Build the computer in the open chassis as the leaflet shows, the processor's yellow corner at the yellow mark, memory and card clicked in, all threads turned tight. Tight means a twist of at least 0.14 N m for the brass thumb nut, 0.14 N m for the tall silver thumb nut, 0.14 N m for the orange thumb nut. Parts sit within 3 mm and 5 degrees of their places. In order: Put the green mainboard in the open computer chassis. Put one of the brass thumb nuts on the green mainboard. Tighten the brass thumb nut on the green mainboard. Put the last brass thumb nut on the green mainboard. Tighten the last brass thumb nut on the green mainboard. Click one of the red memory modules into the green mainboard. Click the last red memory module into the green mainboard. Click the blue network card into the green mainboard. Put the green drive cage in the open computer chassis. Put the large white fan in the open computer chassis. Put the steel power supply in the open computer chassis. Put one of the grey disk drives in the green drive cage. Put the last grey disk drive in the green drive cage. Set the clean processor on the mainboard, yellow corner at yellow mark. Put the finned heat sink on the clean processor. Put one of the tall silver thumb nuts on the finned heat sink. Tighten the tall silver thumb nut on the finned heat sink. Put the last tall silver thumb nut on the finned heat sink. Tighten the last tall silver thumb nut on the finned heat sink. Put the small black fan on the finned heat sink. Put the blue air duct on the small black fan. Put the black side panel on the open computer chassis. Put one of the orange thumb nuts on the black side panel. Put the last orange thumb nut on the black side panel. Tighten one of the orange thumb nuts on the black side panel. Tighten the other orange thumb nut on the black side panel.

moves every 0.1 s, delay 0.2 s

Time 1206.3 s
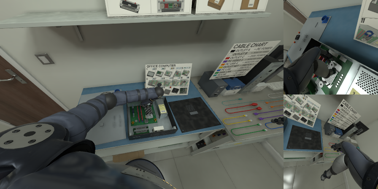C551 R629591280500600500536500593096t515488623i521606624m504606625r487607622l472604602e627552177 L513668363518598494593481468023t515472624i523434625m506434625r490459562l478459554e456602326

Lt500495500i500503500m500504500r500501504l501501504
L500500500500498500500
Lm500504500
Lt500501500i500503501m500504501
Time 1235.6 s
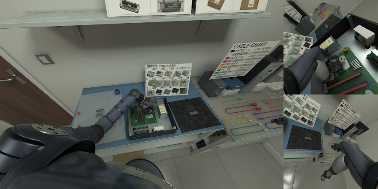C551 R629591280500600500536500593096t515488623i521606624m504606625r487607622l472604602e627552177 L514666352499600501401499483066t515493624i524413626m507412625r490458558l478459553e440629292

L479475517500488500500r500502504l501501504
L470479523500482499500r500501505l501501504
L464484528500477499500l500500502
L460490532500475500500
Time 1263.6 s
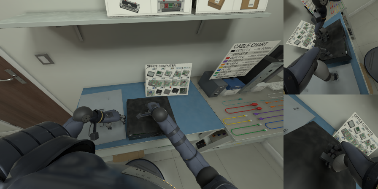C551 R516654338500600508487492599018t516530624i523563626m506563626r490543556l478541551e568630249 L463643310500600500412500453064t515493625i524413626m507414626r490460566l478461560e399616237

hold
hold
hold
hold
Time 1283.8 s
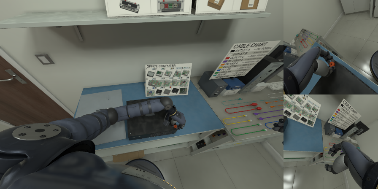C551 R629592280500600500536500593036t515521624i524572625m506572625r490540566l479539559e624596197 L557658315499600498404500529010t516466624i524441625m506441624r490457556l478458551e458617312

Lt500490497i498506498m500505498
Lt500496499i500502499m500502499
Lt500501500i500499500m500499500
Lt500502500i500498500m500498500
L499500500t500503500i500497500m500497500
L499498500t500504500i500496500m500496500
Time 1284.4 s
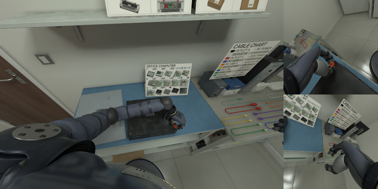C551 R629592280500600500536500593036t515521624i524572625m506572625r490540566l479539559e624596197 L557658315499600498404500529014t515468624i524439625m506439624r490457556l478458551e458617312

L500496500t500503500
L500492500m500497500
L500489500i500498500m500499501r500501502l500501501
L500489500t500501500m500499501r500500504l500500503
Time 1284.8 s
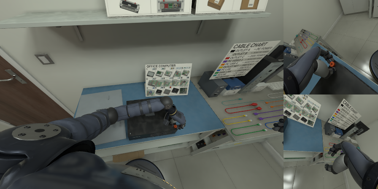C551 R629592280500600500536500593036t515521624i524572625m506572625r490540566l479539559e624596197 L557656315499600498404500529021t515472624i524435625m506435624r490457556l478458551e458617312

L500491500r500501504l500501504
L500495500m500499500r500502506l501503504
Ll501502505
Lr500501504
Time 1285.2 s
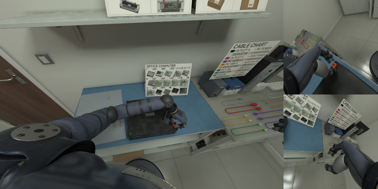C551 R629592280500600500536500593036t515521624i524572625m506572625r490540566l479539559e624596197 L557652315499600498404500529023t515472624i524434625m506434625r490459561l478460555e458616313

hold
R500499500 L500499500r500500502l500500502
R500495500e499497502 L500495500l500500501e500496500
R499487500e499489502 L500487500e500488499
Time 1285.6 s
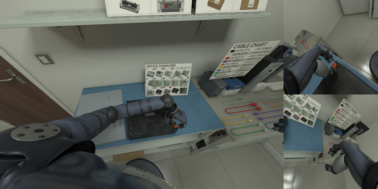C551 R629592280500600500536500593036t515521624i524572625m506572625r490540566l479539559e624596197 L557652315499600498404500529024t515472624i524434625m506434625r490460565l479461559e458616313

R499479500e500481501 L499479500e500481500
R499475499e502476501 L499475499e500478501
R500475499e502476501 L499475499e500478502
R500478500e501478500 L500478500e500479501
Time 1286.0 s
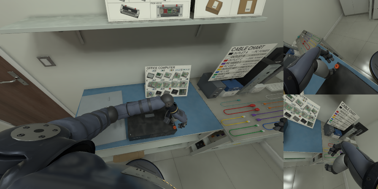C551 R629591280500600500536500593036t515521624i524572625m506572625r490540566l479539559e624596198 L557651315499600498404500529024t515472624i524434625m506434625r490460566l478461560e458616313

R500484501e498483499 L500484500e500481499
R500492500e496491498 L500492500e499487498
hold
hold
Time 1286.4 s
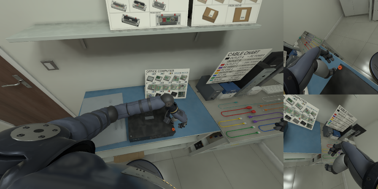C551 R629592280500600500536500593036t515521624i524572625m506572625r490540566l479539559e624596198 L557652315499600498404500529024t515472624i524434625m506434625r490460566l478461560e458616313

hold
hold
Rt500504500i500498500m500497500 L495501504500497500500t500504500i499496500m500497500
Rt500504499i499499500m500498499 L488502508501493500500
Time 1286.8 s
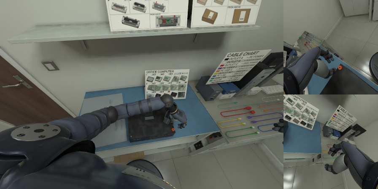C551 R629592280500600500536500593036t515521624i524572625m506572625r490540566l479539559e624596198 L557652315499600498404500529024t515472624i524434625m506434625r490460566l478461560e458616313

Rt501512498i499495500m500495499r500500498l500501499 L478504514501486500500
Rt500502500i499500500m500499500r500499500l500500501 L469506519500481499500
Rt501509498i500496499m500495499r500500499l500500499 L460508523500476499500
Rt499496501i501501500m500501501r500500501l500500501 L454509525500473500500
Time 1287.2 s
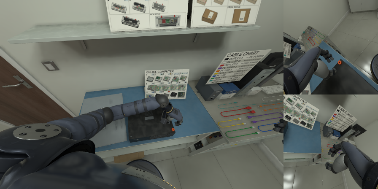C551 R629592280500600500536500593024t516530623i523568625m506568624r490540565l479539559e623596198 L548654321500600498401500511031t515476624i523430625m506431625r490460566l478461560e447618311

Ri501500501m500500501 L452509525500472500500
L451509523500472500500
R500500500 L450508521500473501500
Rt500499500 L450508520501473501500
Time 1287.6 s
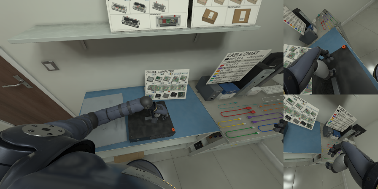C551 R629592280500600500536500593027t515526624i524569626m506568625r490540566l479539560e624596198 L528658331501600498405501469031t515476624i523430625m506431625r490460566l478461560e428620303

L449509519501474501500
L448509517500474501500
L448509515500474501500
R499500501 L448509512501474501500
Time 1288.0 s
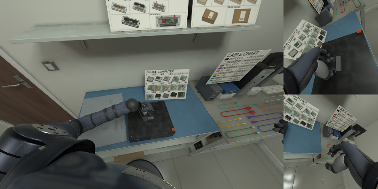C551 R629592280500600500536500593028t515526624i524569626m506568625r490540566l479539560e624596198 L505662339501600499424500435031t515476624i523430625m506431625r490460566l478461560e412619293

R497503504500497499500 L447509510501475501500
R493506508500493499500 L446509509500475500500
R487511515500486500500 L446509507500475500500
R481516522500479500500 L446509505500474501500
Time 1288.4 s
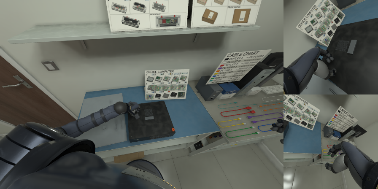C551 R627593282501600500531500595028t515525624i524569626m506568625r490540566l479539560e624596198 L482665344501600500455500411031t515476624i523430625m506431625r490460566l478461560e400616282

R474522527500474500500 L446510503500474501500
R470525530500470501500 L446511501500475501500
R466527529501467501500e498511522 L446511499500475501500
R464528527501465500500e495514526 L446511497499474501500
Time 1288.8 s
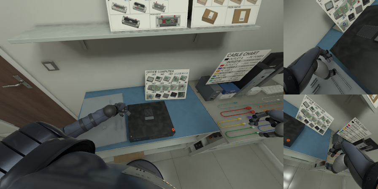C551 R617602293500600499494501600028t515525624i524569626m506568625r490540566l479539560e625597203 L458669346501600500491500400031t515476624i523430625m506431625r490460566l478461560e393613269

R462528524501464500500e493515528 L446512495499474501500
R462529521501464500500 L446512493500474501500
R461530518501464501500 L447512491500474501500
R462530515501463501500 L447512489499474501500
